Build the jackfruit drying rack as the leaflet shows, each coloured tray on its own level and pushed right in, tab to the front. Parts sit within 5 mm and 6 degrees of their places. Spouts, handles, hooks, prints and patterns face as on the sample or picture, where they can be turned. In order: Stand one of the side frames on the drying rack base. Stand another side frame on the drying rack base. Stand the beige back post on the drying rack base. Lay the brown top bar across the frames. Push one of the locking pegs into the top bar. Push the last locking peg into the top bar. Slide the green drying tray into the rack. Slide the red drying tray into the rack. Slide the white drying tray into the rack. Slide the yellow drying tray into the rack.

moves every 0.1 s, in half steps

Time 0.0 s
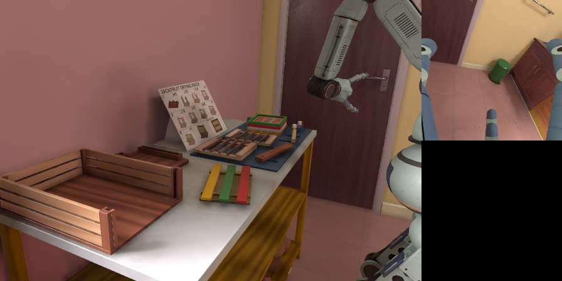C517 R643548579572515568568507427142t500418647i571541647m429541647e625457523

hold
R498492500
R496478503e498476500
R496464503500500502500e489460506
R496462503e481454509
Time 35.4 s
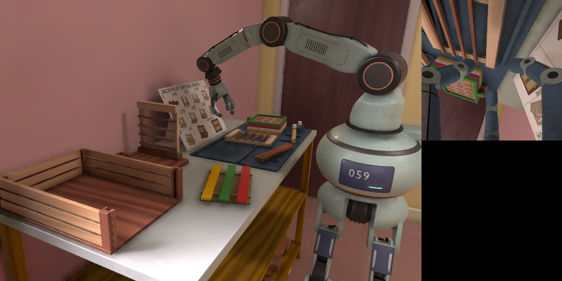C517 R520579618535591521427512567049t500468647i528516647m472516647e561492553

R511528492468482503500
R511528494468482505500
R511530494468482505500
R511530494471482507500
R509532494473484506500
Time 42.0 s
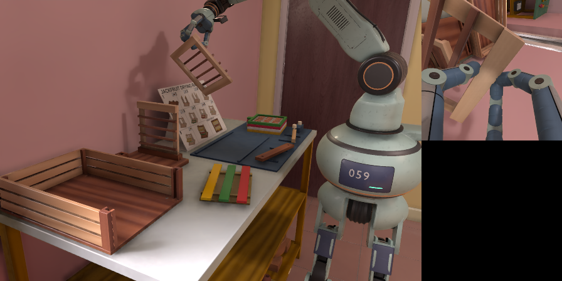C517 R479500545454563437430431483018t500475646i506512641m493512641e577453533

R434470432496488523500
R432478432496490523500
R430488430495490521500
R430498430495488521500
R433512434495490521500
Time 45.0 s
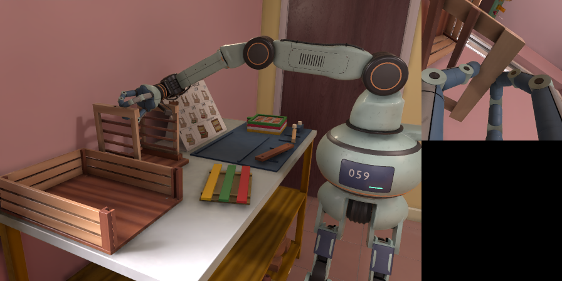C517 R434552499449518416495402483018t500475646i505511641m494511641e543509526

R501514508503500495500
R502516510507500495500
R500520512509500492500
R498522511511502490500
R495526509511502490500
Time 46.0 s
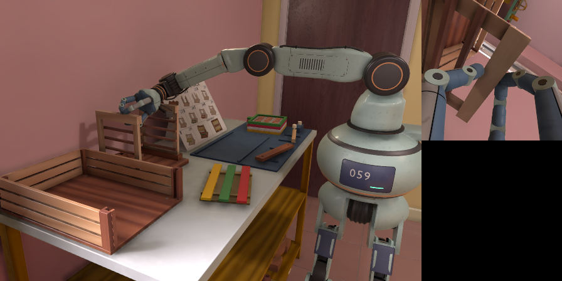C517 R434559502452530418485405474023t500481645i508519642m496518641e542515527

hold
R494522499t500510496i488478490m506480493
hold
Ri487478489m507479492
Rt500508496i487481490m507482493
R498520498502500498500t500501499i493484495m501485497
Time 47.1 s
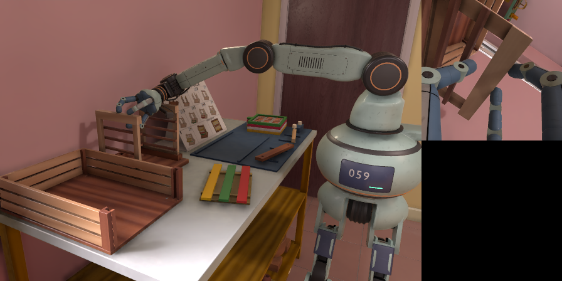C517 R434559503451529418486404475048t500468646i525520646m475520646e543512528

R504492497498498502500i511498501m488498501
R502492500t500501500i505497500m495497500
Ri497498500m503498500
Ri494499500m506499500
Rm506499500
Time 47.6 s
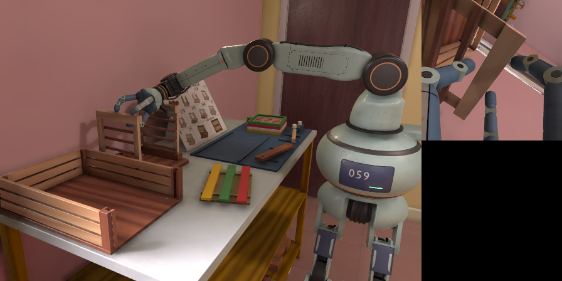C517 R435558503451528417487404475054t500467646i531517647m468517647e543511528

hold
hold
hold
R505498507
R510494515
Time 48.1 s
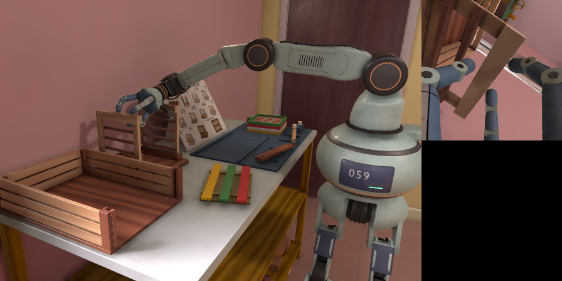C517 R435557504451528417487404475050t500467646i529517647m471516647e543511528

R516486524500502500500
R521480531499504496500t500505500i495497500m505498500
R526470534498506490500
R532462533495508485500
R538462534494510479500t500505499i493496498m507496498
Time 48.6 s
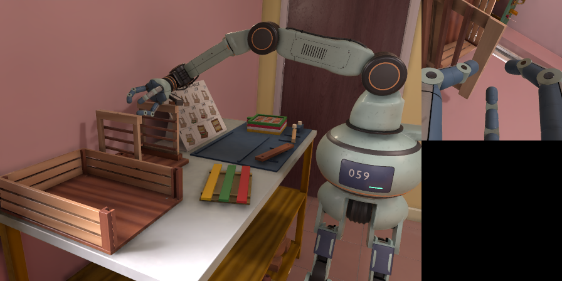C517 R442550512449530420478405479040t500472646i524514647m476514647e547498531

R542464534494514473500t500501500i499499499m501499499
R544470533493518469500
R544478531493518467500i502501501m498501501
R546484533491518467500
R546488533491518469500
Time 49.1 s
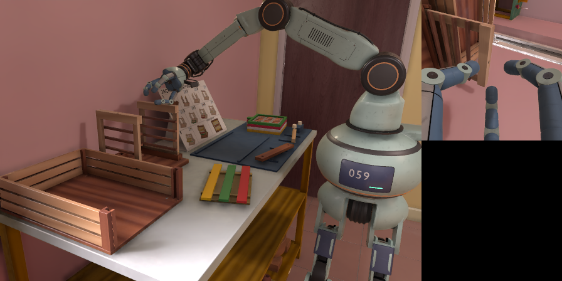C517 R454544522445539426449414493038t500473646i523513647m477513647e555479532

R548490533491518469500
R546492535491520469500
R546494535491520469500
R549496537491522471500
R550498534491522471500
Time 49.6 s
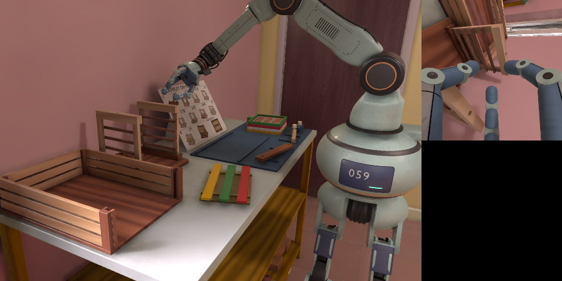C517 R468542532443548433428432512038t500473646i523513647m477513647e564467534

R550498534491522471500
R548500535492522473500
R548502535492524473500
R550502534490526473500
R551502536490526473500
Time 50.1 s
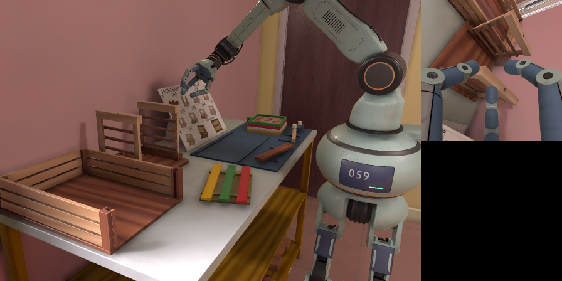C517 R481543541442557442419454536038t500473646i523513647m477513647e573458534

R551502536490524473500
R551504536492526475500
R550506534492526475500
R550506534490528475500
R551506536490528477500
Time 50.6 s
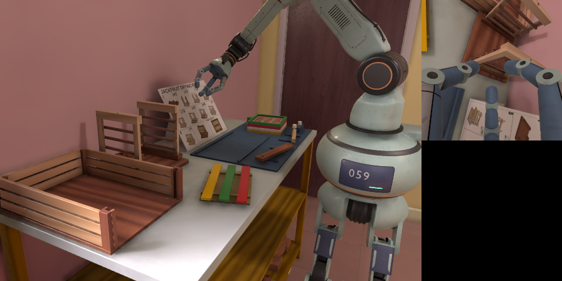C517 R495544551442565451423478560038t500473646i523513647m477513647e581452535

R550506534490528477500
R550506534490528477500
R550508534491528479500
R551510536491530479500
R551510536491530479500
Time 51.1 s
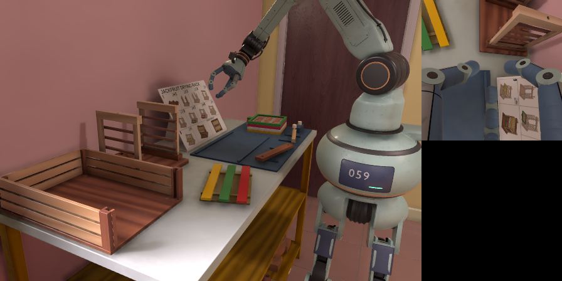C517 R509547562443572460441498581038t500473646i523513647m477513647e588447536

R550510534491530479500
R550510534491532481500
R551512536489532482500
R546510533491528483500
R528506520494518489500
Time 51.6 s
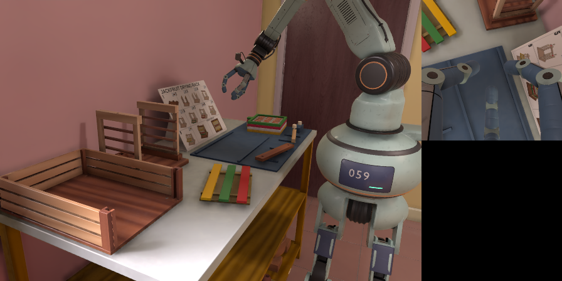C517 R522550571445578469466514593038t500473646i523513647m477513647e594445537

R509502505
hold
hold
hold
R521506517497512492500
R544512531492526487500
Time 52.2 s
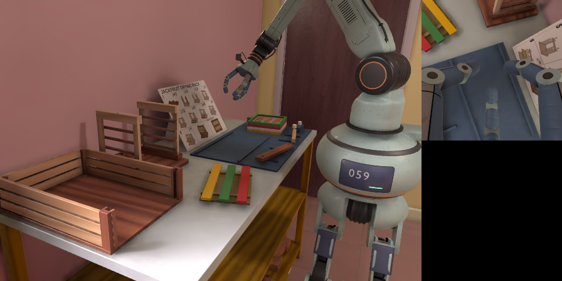C517 R524550572446579470471516594038t500473646i523513647m477513647e595444537

R552514536492534485500
R550514534491534483500
R550514534491532483500
R550514534490534485500
R550514534490534485500
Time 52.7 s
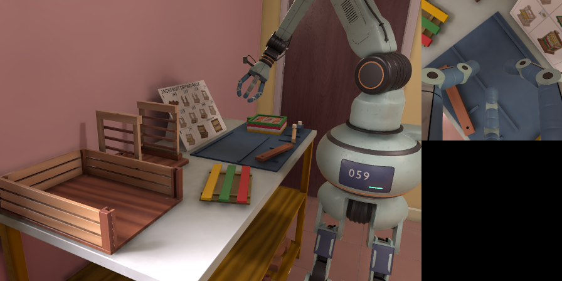C517 R538554582449584479504527596038t500473646i523513647m477513647e601443539

R551516536492534485500
R548516535492532487500
R548516535492534487500
R548518535492534487500
R548518533492534489500
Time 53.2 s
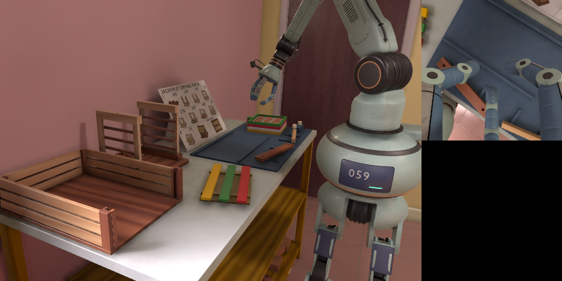C517 R552559592454588487538533587038t500473646i523513647m477513647e605444543

R550518534492534489500
R548518535492534489500
R548520535494534489500
R548520533494532489500
R548522533492532489500
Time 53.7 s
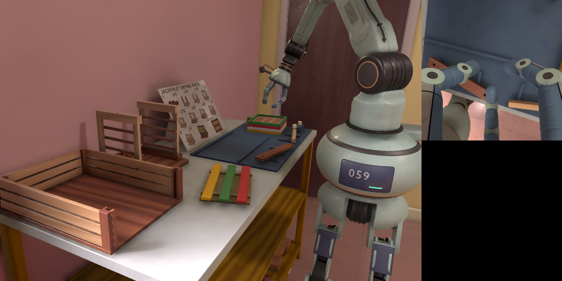C517 R566564602459591494566534568038t500473646i523513647m477513647e609445547

R548522535492534491500
R546522535494534491500
R546524533494534491500
R546524533494534491500
R548526533495534493500
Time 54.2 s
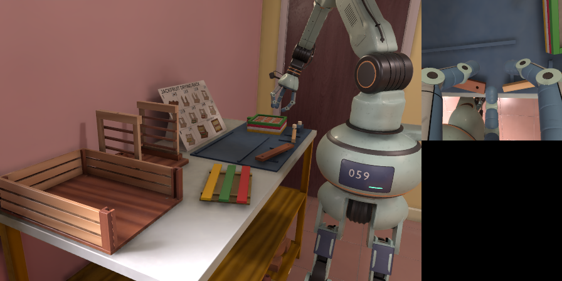C517 R579570611466594500586531540038t500473646i523513647m477513647e613448554

R546528533495532493500
R546528533495532493500
R546530531495532493500
R543530529497532492500
R541534530497532492500
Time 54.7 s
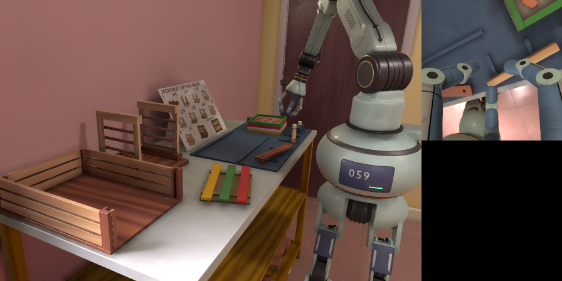C517 R592579620472596505596527511038t500473646i523513647m477513647e617453561

R539536528495532495500
R539540528495530495500
R537544526495528495500
R532546521495524495500
R526546520497520496500
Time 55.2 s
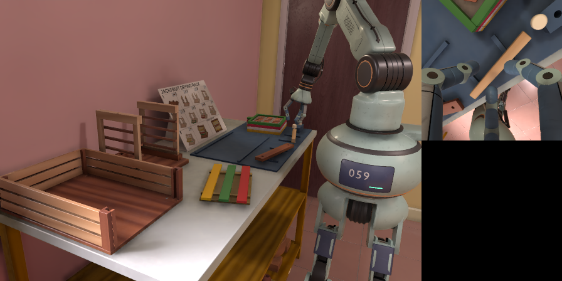C517 R602590627478597506596523483038t500473646i523513647m477513647e620461569

R519540515497514496500
R513532508497510496500
R507518503
hold
R500500500500500500500
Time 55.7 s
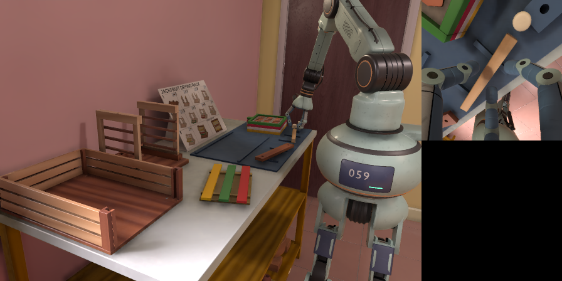C517 R605597630480598506595521475038t500473646i523513647m477513647e621466573

hold
hold
R500506502
R500514502
R501522504
R503526504
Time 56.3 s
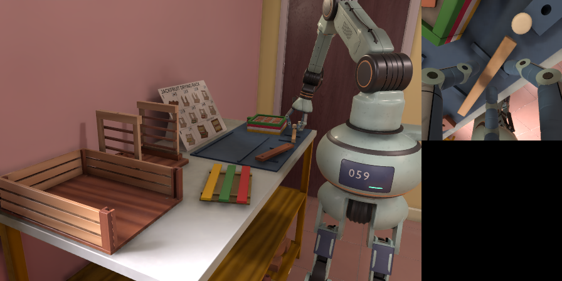C517 R605600630480598506595521475038t500473646i523513647m477513647e621468575

R502526502
R500524502
R500520502
R500514500
R500508500
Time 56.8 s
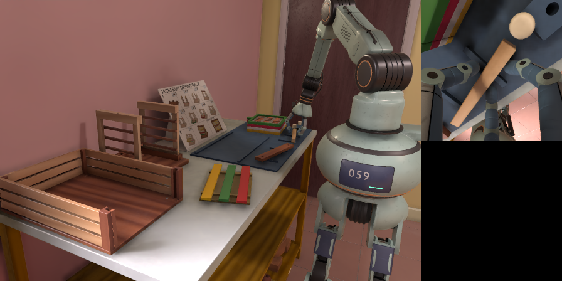C517 R605606631480598506595521475038t500473646i523513647m477513647e621473578

hold
hold
Rt500505500i494497500m506497500
Rt500511500i489494500m511494500
Rt500511500
Rt500503499i495497498m505497498
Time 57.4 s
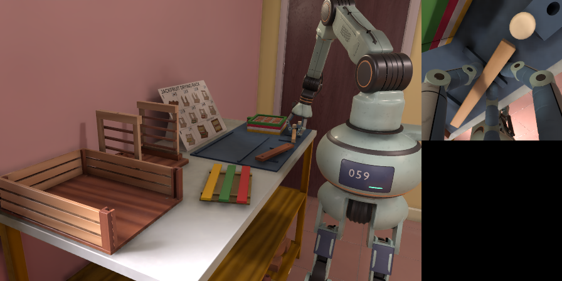C517 R605606631480598506595521475024t500479647i516510648m484511648e621473578

Rt500512493i485490489m515490489
Rt500522486i474483479m526483479
Rt500527483i472482476m529481475
R501492504502500502500i478481480m527482477
R501484504t500527484i484480484m523482480
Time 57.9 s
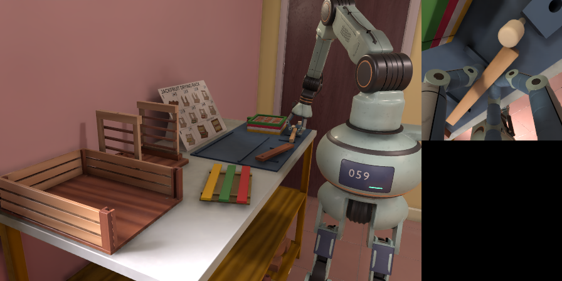C517 R605605631480598506595521475011t500482645i503510641m492509642e621472578

R500478500i485480485m522481481
R500470500i485479485
R500464500
R500462500
R500466498i486478484m521480480
